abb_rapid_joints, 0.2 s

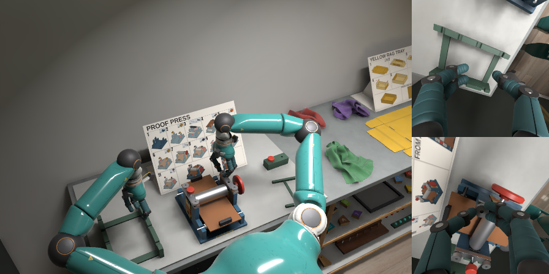R joints 138 73 -86 105 -65 95 41, 476 -182 163, 1 -1 -100, -94 -35 -1, 14, tips 0 -15 144, 12 15 146, -12 16 146. L joints 129 74 -70 107 -65 103 -102, 454 184 181, -1 -1 -100, -98 -20 1, 42, tips 0 30 146, 12 -29 146, -12 -29 146. Torso joints 376. Base. Camera -372 443 1177, 65 -42 -63, -54 -84 0
T_ROB_R: MoveAbsJ [137.9,73.2,-85.5,104.6,-64.9,95.1,40.8], vmax, fine, tool0;
T_ROB_R: g_MoveTo 13.6;
T_ROB_R: Set_thumb [0.0,-15.1,143.9];
T_ROB_R: Set_index [11.5,15.0,145.6];
T_ROB_R: Set_middle [-11.5,16.1,146.0];
T_ROB_L: MoveAbsJ [129.0,73.8,-69.5,106.6,-64.9,103.3,-102.3], vmax, fine, tool0;
T_ROB_L: g_MoveTo 42.0;
T_ROB_L: Set_thumb [0.0,30.2,145.8];
T_ROB_L: Set_index [11.5,-28.6,146.2];
T_ROB_L: Set_middle [-11.5,-29.2,146.1];
Set_torso [375.7];
Set_base [0.0,0.0,0.0];

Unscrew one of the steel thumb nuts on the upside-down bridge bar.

T_ROB_R: MoveAbsJ [134.7,73.0,-80.8,104.9,-66.1,97.0,12.5], vmax, fine, tool0;
T_ROB_R: g_MoveTo 0.0;
T_ROB_R: Set_thumb [0.0,7.3,132.6];
T_ROB_R: Set_index [11.5,-4.0,137.5];
T_ROB_R: Set_middle [-11.5,-3.5,137.4];
T_ROB_L: MoveAbsJ [128.9,73.9,-69.5,106.7,-64.9,103.3,-102.3], vmax, fine, tool0;
T_ROB_L: Set_middle [-11.5,-29.1,146.1];
